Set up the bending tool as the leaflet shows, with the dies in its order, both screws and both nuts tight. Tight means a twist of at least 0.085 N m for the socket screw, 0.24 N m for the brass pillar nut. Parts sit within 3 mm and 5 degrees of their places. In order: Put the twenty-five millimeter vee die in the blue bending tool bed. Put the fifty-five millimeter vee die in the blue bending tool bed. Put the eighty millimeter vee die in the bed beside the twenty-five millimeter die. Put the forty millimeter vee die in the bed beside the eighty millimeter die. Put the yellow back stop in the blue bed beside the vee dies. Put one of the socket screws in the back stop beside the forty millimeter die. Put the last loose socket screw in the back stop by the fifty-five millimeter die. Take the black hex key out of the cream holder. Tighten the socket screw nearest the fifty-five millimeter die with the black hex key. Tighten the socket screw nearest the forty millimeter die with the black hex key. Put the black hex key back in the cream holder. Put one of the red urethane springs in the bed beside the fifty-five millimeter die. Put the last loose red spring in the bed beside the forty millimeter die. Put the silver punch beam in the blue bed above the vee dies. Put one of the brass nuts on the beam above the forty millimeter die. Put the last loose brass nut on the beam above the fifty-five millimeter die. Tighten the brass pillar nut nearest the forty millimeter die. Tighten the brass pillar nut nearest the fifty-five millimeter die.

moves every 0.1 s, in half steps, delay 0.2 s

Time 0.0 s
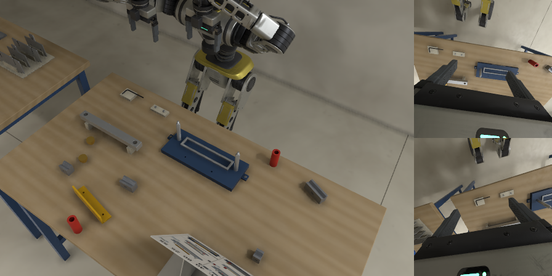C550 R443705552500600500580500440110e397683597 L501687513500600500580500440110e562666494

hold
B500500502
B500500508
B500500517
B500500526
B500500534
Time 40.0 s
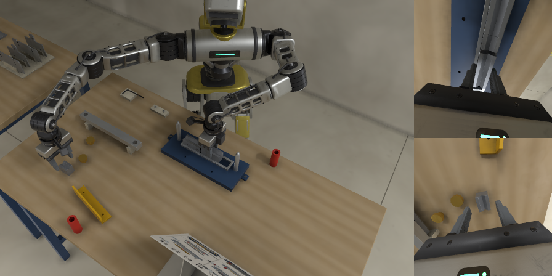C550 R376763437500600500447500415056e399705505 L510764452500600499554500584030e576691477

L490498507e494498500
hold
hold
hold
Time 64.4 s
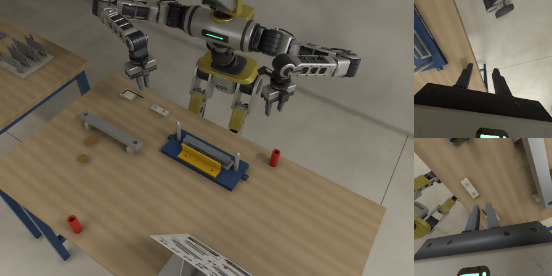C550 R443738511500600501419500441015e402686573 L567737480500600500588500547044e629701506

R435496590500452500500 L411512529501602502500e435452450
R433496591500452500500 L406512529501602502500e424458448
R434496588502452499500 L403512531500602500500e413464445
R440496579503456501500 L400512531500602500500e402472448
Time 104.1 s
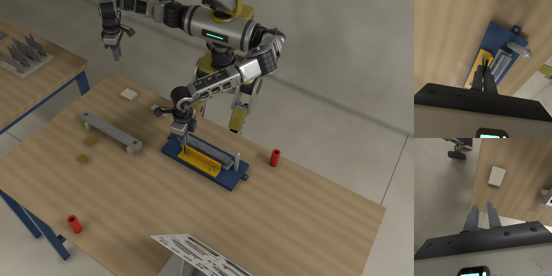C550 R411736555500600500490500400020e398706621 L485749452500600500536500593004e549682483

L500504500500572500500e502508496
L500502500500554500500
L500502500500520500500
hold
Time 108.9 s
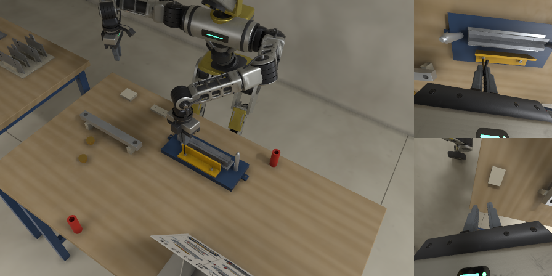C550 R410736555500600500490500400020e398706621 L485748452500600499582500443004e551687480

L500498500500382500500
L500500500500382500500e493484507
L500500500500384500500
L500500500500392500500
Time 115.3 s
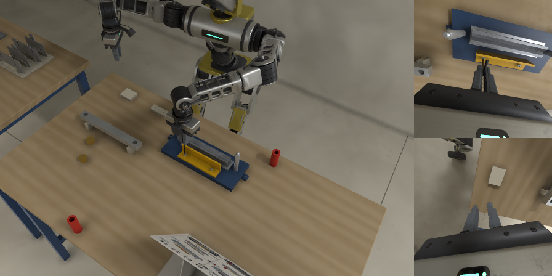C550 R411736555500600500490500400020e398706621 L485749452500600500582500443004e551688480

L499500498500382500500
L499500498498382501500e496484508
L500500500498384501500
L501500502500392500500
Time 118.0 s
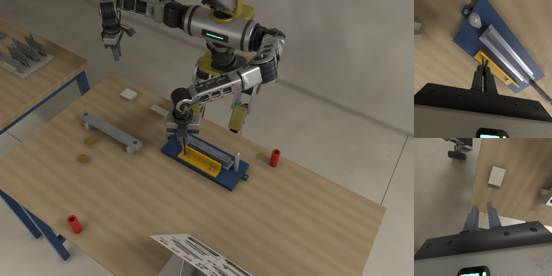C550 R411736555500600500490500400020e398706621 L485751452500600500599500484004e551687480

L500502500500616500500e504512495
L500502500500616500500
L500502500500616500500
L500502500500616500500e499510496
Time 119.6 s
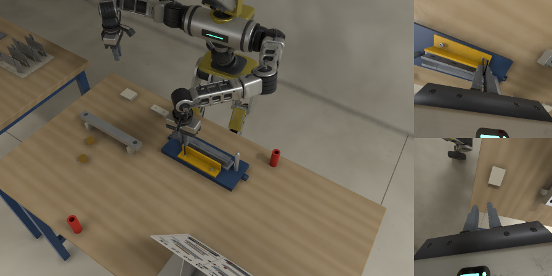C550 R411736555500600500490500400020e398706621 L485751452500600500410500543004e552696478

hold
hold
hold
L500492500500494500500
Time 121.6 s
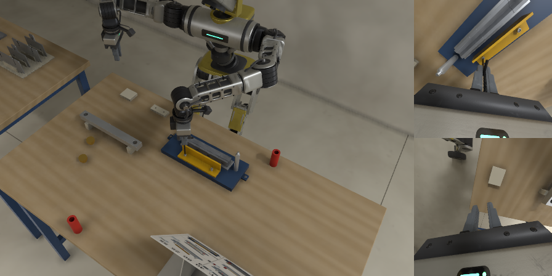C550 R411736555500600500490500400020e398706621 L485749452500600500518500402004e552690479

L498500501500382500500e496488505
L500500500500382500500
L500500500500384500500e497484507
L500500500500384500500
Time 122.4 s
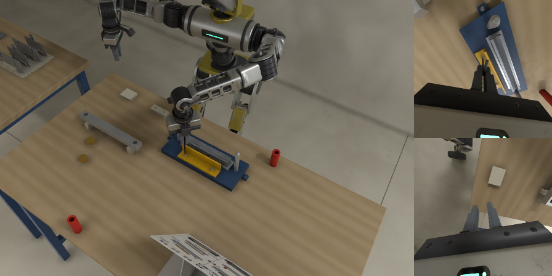C550 R411736555500600500490500400020e398706621 L485749452500600500592500539004e550685481

L500500500500404500500
L500498500500442500500
hold
hold
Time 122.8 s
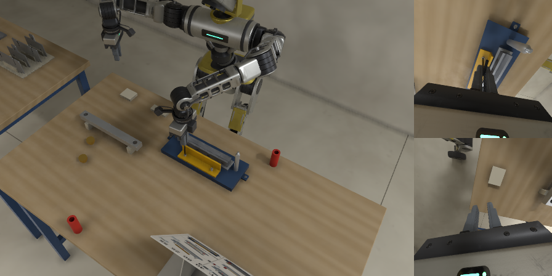C550 R410736555500600500490500400020e398706621 L485749452500600500539500592004e549682483

L500500500500500500500
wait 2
L500504500
L500506500
L500508500
L500508500
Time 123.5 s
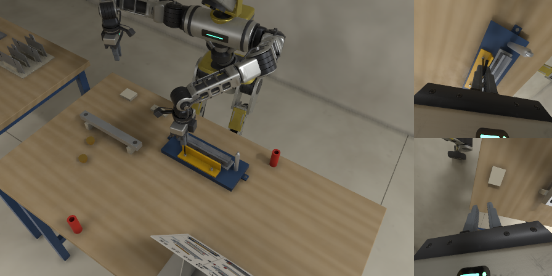C550 R411736555500600500490500400020e398706621 L485749452500600500536500593004e549682483

L500506500
hold
hold
L500502500500548500500
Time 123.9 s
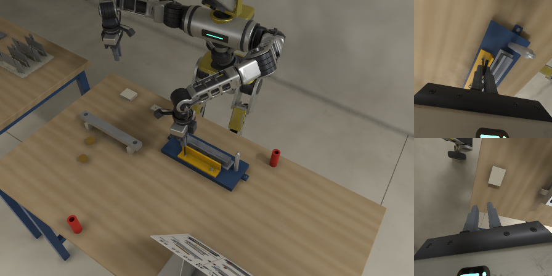C550 R411736555500600500490500400020e398706621 L485751452500600500536500593004e549682483

L500502500500598500500e506510494
L500502500500614500500
L500502500500616500500
L500502500500616500500e506514494
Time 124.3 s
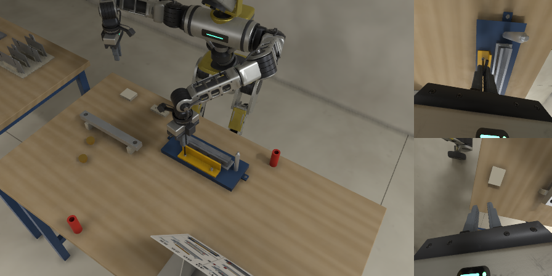C550 R411736555500600500490500400020e398706621 L485751452500600500575500566004e549683482

L500502500500614500500
L500502500500614500500e504512495
L500502500500616500500
L500502500500616500500
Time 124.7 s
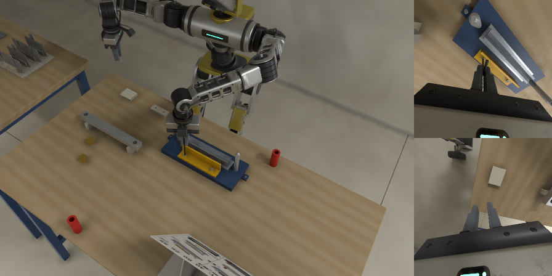C550 R411736555500600500490500400020e398707621 L485751452500600499599500484004e551687480

L500502500502616499500e502512496
L499502498500614500500
L500502500500614500500e501508497
L500502500500616500500
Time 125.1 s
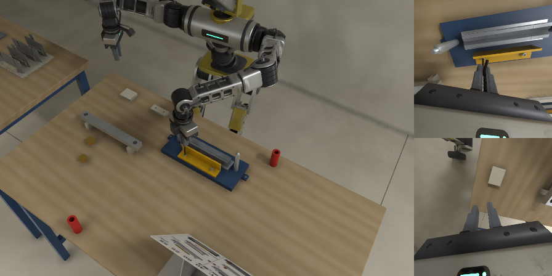C550 R411736555500600500490500400020e398706621 L485751452500600500550500414004e552690479

L498502501500616500500
L498502501500616500500e501510497
L500502500501614502500
L500502500501614502500e502508496
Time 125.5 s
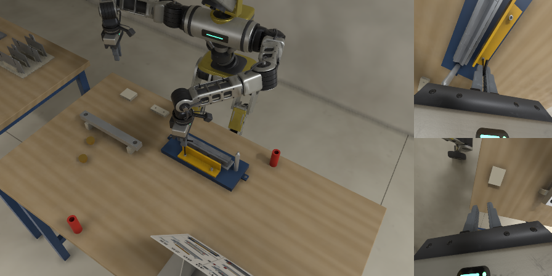C550 R411736555500600500490500400020e398707621 L485751452500600500465500406004e552692478

L498502501500616500500
L498502501500616500500
L498502501502616499500e500508500
L498502501502616499500
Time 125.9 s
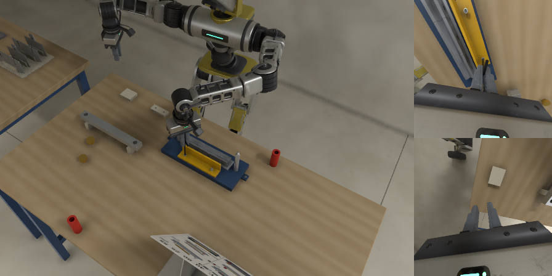C550 R411736555500600500490500400020e398706621 L485751452500600499405500467004e552694478

L498502501500614500500
L500502500501614502500e503506498
L500502500503608501500
L500502500502566499500
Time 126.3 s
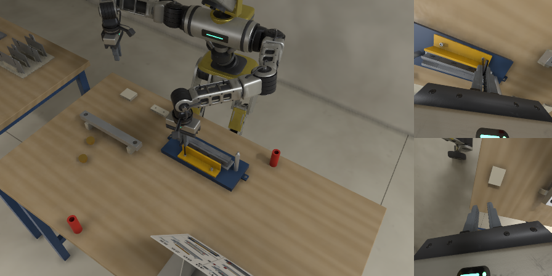C550 R411736555500600500490500400020e398707621 L485751452500600499415501552004e552696478

L500502500500522500500
hold
hold
L500492500500492500500
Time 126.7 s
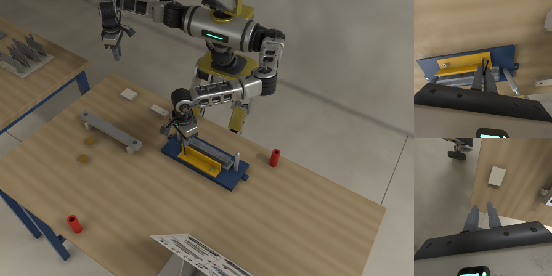C550 R410736555500600500490500400020e398707621 L485751452500600500442500582004e552697477

L500486500500480500500
L500486500500448500500
L500494500500416500500e497488502
L500500500500396500500
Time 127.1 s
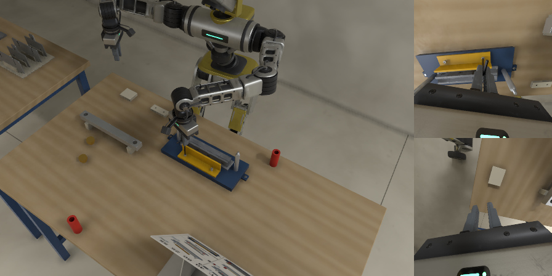C550 R410736555500600500490500400020e398707621 L485750452500600500437500578004e553696477

L500500500500388500500e499488503
L500500500500384500500
L500498500500384500500
L500500500500384500500e499490503
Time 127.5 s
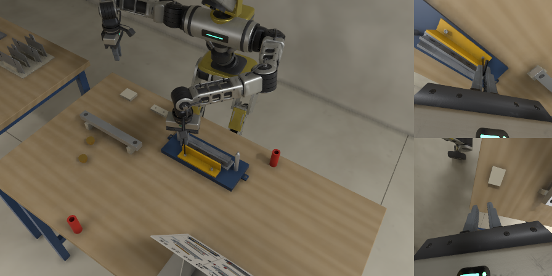C550 R411736555500600500490500400020e398706621 L485749452500600500400500503004e552694478

L500500500500382500500
L500500500500382500500
L501502502500384500500e499490503
L500500500500384500500
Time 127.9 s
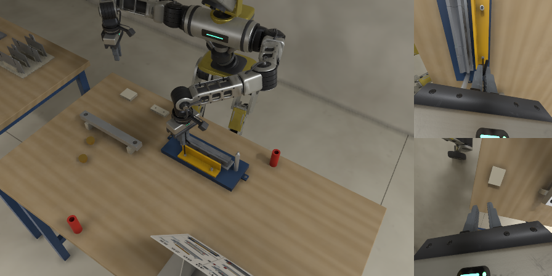C550 R411736555500600500490500400020e398706621 L485749452500600500435500424004e552692478

L498500501500384500500e498488504
L500500500500384500500
L500500500500384500500e498490504
L500502500500382500500
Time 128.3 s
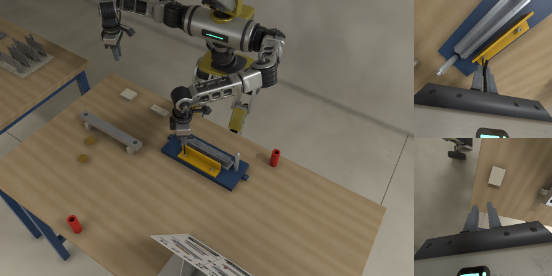C550 R410736555500600500490500400020e398706621 L485749452500600500507500400004e552690479

L500500500500382500500e497484507
L500500500501384502500
L500500500500384500500
L500500500500382500500e494484506
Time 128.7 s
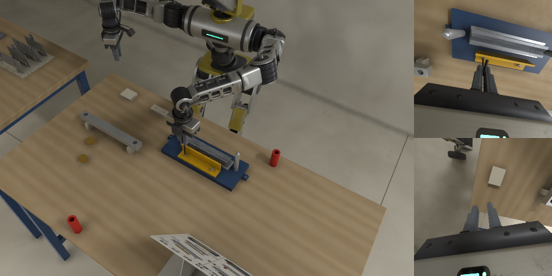C550 R411736555500600500490500400020e398706621 L485749452500600500588500453004e551687480

L500500500500382500500
L500500500500384500500
L500500500500386500500e494484509
L500500500500392500500
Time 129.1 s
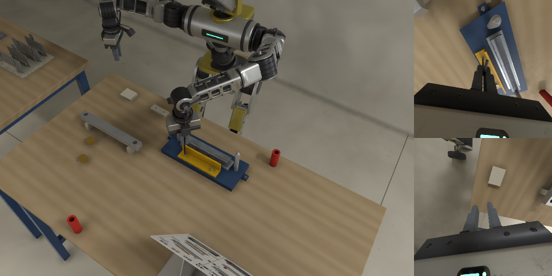C550 R411736555500600500490500400020e398706621 L485749452500600500592500540004e550685481

L500500500500404500500
L500500500500442500500
L500500500500480500500
hold
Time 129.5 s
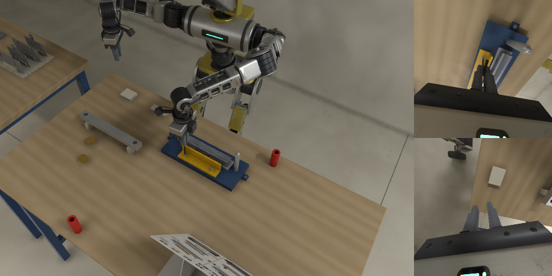C550 R410736555500600500490500400020e398706621 L485749452500600500544500590004e549682483

hold
L500502500
L500506500
L500508500
L500508500
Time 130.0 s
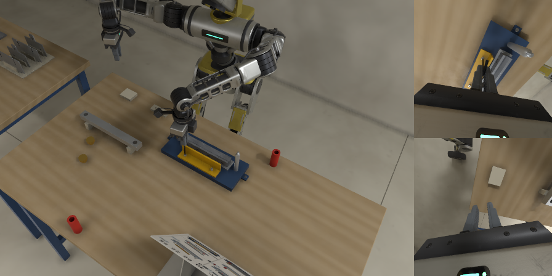C550 R411736555500600500490500400020e398706621 L485750452500600500536500593004e549682483

L500506500
hold
L500502500
hold
L500502500500508500500
L500502500500546500500e502502499
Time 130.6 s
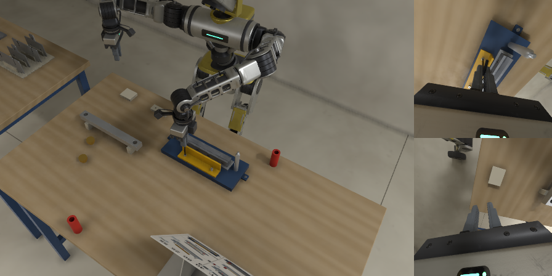C550 R411736555500600500490500400020e398706621 L485751452500600500536500593004e549683482

L500502500500586500500
L500502500500604500500
L500502500500608500500e506512494
L500502500500608500500
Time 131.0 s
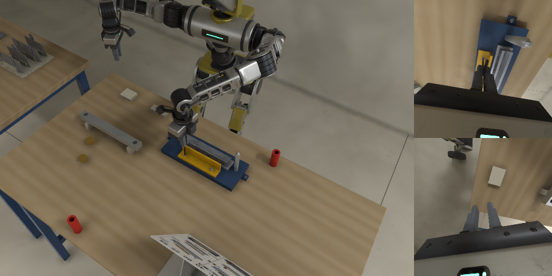C550 R411736555500600500490500400020e398706621 L485751452500600500566500575004e549684482

L500502500500608500500
L500502500500608500500e504512495
L500502500500608500500
L500502500500608500500e504510495
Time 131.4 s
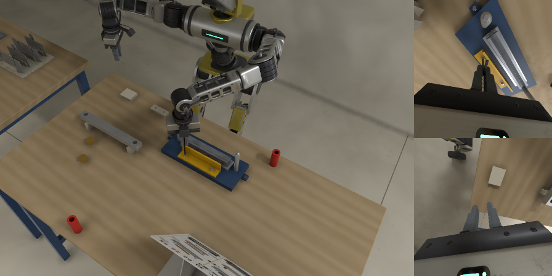C550 R411736555500600500490500400020e398706621 L485751452500600500599500513004e551687480

L499502498500608500500
L499502498500608500500
L499502498500608500500e502512496
L500502500500608500500
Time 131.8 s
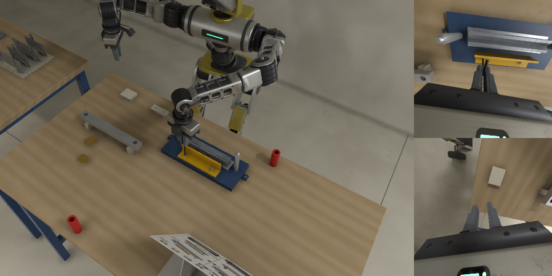C550 R411736555500600500490500400020e398706621 L485751452500600500570500428004e551689479

L500502500500608500500e503508498
L499502498501608502500
L499502498500608500500e501508497
L500502500500608500500
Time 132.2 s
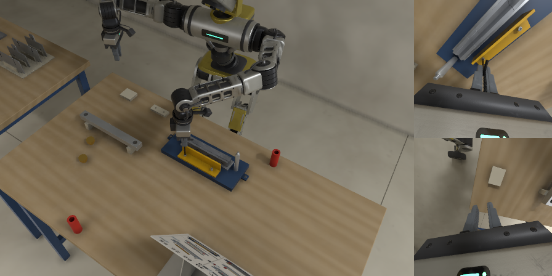C550 R411736555500600500490500400020e398706621 L485751452500600500504500400004e552691479

L498502501500608500500
L500502500500608500500e502506499
L500502500501608502500
L500502500500608500500
